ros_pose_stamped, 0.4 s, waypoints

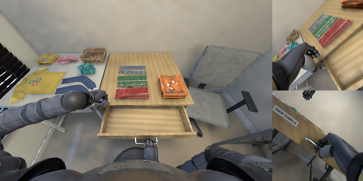R 238 -61 701, 72 10 -68, 67 11 73, 0, tips 15 48 121, 22 53 124, 4 49 122, -11 48 120, -28 55 109. L 405 188 923, 0 0 -100, -99 15 0, 29, tips 15 -25 124, 21 -69 125, 4 -69 126, -12 -69 122, -27 -71 109. Base. Head 0 52. Camera 126 0 1407, 61 0 -79, 0 -100 0
right_pose: {position: {x: 0.2380, y: -0.0606, z: 0.7012}, orientation: {x: 0.597, y: 0.696, z: 0.299, w: 0.264}}
right_gripper: {position: 0.0000}
right_thumb: {thumb_x: 0.0146, thumb_y: 0.0482, thumb_z: 0.1209}
right_index: {index_x: 0.0218, index_y: 0.0529, index_z: 0.1243}
right_middle: {middle_x: 0.0041, middle_y: 0.0491, middle_z: 0.1219}
right_ring: {ring_x: -0.0115, ring_y: 0.0482, ring_z: 0.1197}
right_little: {little_x: -0.0279, little_y: 0.0548, little_z: 0.1089}
left_pose: {position: {x: 0.4049, y: 0.1883, z: 0.9228}, orientation: {x: 0.652, y: -0.758, z: 0.001, w: 0.001}}
left_gripper: {position: 0.0287}
left_thumb: {thumb_x: 0.0149, thumb_y: -0.0250, thumb_z: 0.1241}
left_index: {index_x: 0.0207, index_y: -0.0686, index_z: 0.1252}
left_middle: {middle_x: 0.0040, middle_y: -0.0688, middle_z: 0.1255}
left_ring: {ring_x: -0.0124, ring_y: -0.0692, ring_z: 0.1220}
left_little: {little_x: -0.0274, little_y: -0.0713, little_z: 0.1090}
base: {forward: 0.0000, left: 0.0000, turn_left: 0.000}
head: {pan: 0.001, tilt: 0.909}

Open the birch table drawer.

right_pose: {position: {x: 0.2257, y: -0.0600, z: 0.7031}, orientation: {x: 0.588, y: 0.694, z: 0.313, w: 0.274}}
right_thumb: {thumb_x: 0.0199, thumb_y: 0.0746, thumb_z: 0.1054}
right_index: {index_x: 0.0196, index_y: 0.0361, index_z: 0.1163}
right_middle: {middle_x: 0.0049, middle_y: 0.0474, middle_z: 0.1208}
right_ring: {ring_x: -0.0115, ring_y: 0.0480, ring_z: 0.1196}
right_little: {little_x: -0.0259, little_y: 0.0533, little_z: 0.1087}
left_pose: {position: {x: 0.4042, y: 0.1885, z: 0.9219}, orientation: {x: 0.649, y: -0.760, z: -0.001, w: 0.004}}
left_gripper: {position: 0.0286}
left_thumb: {thumb_x: 0.0148, thumb_y: -0.0251, thumb_z: 0.1241}
left_index: {index_x: 0.0206, index_y: -0.0685, index_z: 0.1252}
left_middle: {middle_x: 0.0040, middle_y: -0.0687, middle_z: 0.1256}
left_ring: {ring_x: -0.0124, ring_y: -0.0693, ring_z: 0.1219}
left_little: {little_x: -0.0273, little_y: -0.0714, little_z: 0.1090}
base: {forward: -0.0001, left: 0.0000, turn_left: 0.000}
head: {pan: -0.001, tilt: 0.908}
